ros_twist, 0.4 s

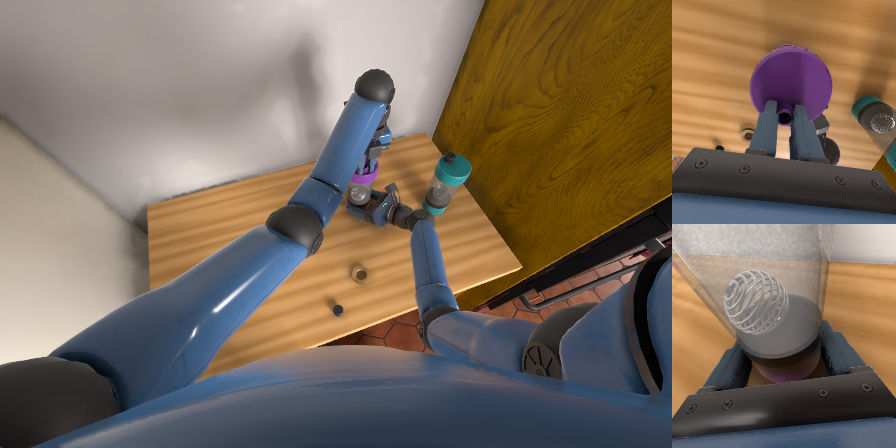R 614 -129 20, 64 68 -36, 73 -68 0, 74. L 591 -129 215, 0 0 -100, 21 -98 0, 19. Base. Camera 95 -6 795, 49 -5 -87, -9 -100 0

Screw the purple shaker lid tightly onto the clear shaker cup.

right_twist: {linear: {x: 0.000, y: 0.000, z: 0.000}, angular: {x: 0.00, y: 0.00, z: 0.00}}
right_gripper: {position: 0.065}
left_twist: {linear: {x: 0.006, y: 0.028, z: -0.001}, angular: {x: 0.00, y: 0.00, z: -1.25}}
left_gripper: {position: 0.032}
cmd_vel: {linear: {x: 0.000, y: 0.000}, angular: {z: 0.000}}
